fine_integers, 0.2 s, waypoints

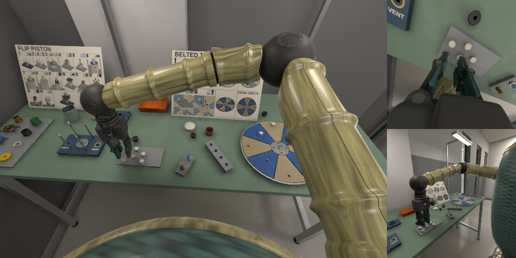R 430 384 72, 0 -1 -100, 41 -91 1, 24. Base. Head 17 47. Camera 126 23 604, 66 20 -73, 29 -96 0
42960,38410,7167,30557,6609,9,2386,0,0,0,2906,8154

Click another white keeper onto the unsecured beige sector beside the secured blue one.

42243,39904,6094,30625,6632,66,2386,-1,2,2,2893,8151
